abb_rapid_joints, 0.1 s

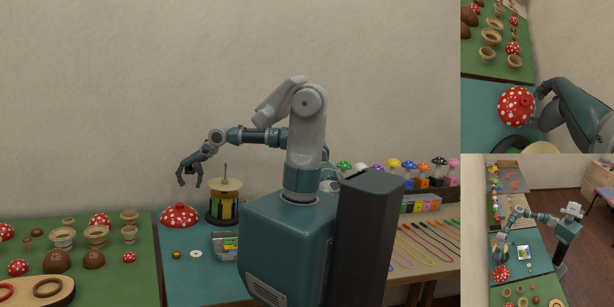R joints 111 48 -113 80 106 -48 -2, 662 -205 154, 0 1 -100, 86 51 0, 46, tips 15 17 124, 24 77 125, 6 78 125, -10 40 66, -21 39 60. Torso joints 593. Base. Camera -314 581 653, 67 -68 -29, -70 -71 5
MoveAbsJ [110.6,48.3,-112.6,80.5,105.9,-48.3,-1.9], vmax, fine, tool0;
g_MoveTo 45.5;
Set_thumb [15.0,16.7,124.5];
Set_index [23.6,76.9,125.2];
Set_middle [6.4,77.5,125.4];
Set_ring [-9.9,40.3,66.1];
Set_little [-21.5,39.0,59.7];
Set_torso [592.8];
Set_base [0.0,0.0,0.0];

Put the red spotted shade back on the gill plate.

MoveAbsJ [104.8,43.8,-111.8,74.9,105.1,-44.7,-3.1], vmax, fine, tool0;
g_MoveTo 45.8;
Set_thumb [15.0,16.5,124.5];
Set_middle [6.4,77.6,125.4];
Set_ring [-9.9,39.8,65.8];
Set_little [-21.3,38.9,59.5];
